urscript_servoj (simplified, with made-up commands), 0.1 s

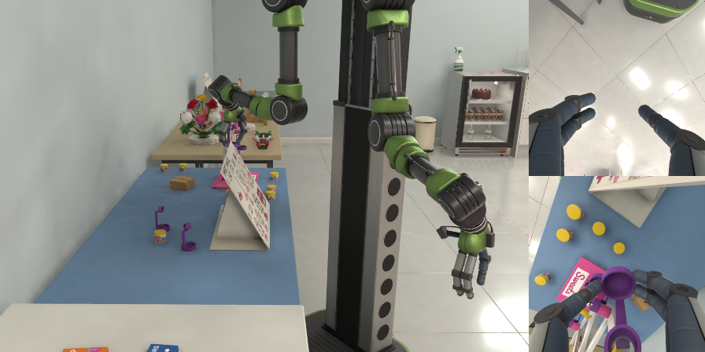R joints 78 -9 113 -38 -105 -87, 90 -548 234, 5 -7 -100, 100 2 5, 40, tips 0 -28 144, 12 29 146, -12 29 146. L joints 67 6 79 -37 -101 -59, 168 611 129, -1 9 -100, -99 -13 0, 59, tips 0 39 145, 12 -37 146, -12 -37 146. Torso joints 769. Base. Camera 1164 1191 706, -55 -78 -29, -82 58 0
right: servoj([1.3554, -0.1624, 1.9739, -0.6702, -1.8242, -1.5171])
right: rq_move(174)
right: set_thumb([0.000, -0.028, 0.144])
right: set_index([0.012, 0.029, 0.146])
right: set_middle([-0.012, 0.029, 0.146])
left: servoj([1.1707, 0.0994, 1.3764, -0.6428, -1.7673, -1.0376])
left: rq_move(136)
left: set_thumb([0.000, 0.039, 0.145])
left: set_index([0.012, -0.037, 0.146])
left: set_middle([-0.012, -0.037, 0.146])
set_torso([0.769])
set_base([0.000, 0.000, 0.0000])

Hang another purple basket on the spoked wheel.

right: servoj([1.5385, -0.2263, 2.0851, -0.6328, -1.5812, -1.9330])
right: rq_move(204)
right: set_thumb([0.000, -0.017, 0.141])
right: set_index([0.012, 0.018, 0.144])
right: set_middle([-0.012, 0.019, 0.144])
left: servoj([1.1701, 0.0991, 1.3771, -0.6430, -1.7682, -1.0375])
left: rq_move(135)
set_base([0.000, 0.000, 0.0002])
